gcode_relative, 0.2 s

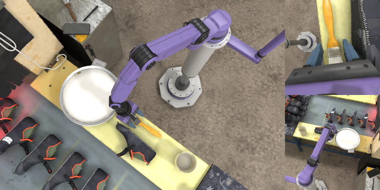R 516 -48 34, -3 44 -90, 100 6 0, 56. Camera 598 60 1108, -18 -14 -97, -60 80 -1

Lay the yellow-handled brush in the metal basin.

G91 G1 X-0.1 Y-0.1 Z-7.5 A0.0 B0.0 C-0.3 S56.0
